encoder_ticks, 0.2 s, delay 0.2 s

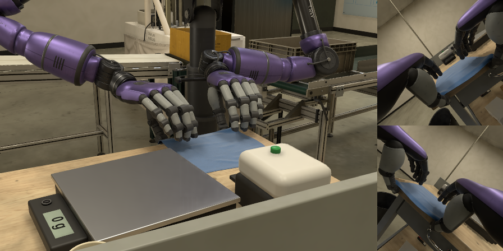R joints -24 64 -36 132 -63 -36 101, 479 -322 22, 56 20 -81, 76 27 59, 96, tips 26 20 218, 37 142 220, 7 142 219, -22 143 213, -48 146 191. L joints 28 9 -97 111 -47 -93 83, 481 -135 21, 58 -11 -81, -79 14 -59, 95, tips 27 -21 218, 37 -142 219, 7 -142 219, -22 -143 213, -48 -147 191. Torso joints 654. Camera 1605 -826 504, -85 41 -34, 43 90 0
1779,2780,1635,3551,1331,1635,3202,96,26,20,218,37,142,220,7,142,219,-22,143,213,-48,146,191,2369,2154,946,3311,1509,986,2998,95,27,-21,218,37,-142,219,7,-142,219,-22,-143,213,-48,-147,191,654

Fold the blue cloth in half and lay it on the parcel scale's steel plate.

1787,2810,1634,3584,1362,1615,3189,93,26,23,217,37,142,220,7,142,219,-22,144,213,-48,146,191,2378,2149,954,3338,1516,969,2971,94,26,-22,218,37,-142,219,7,-142,219,-22,-143,213,-48,-146,191,653
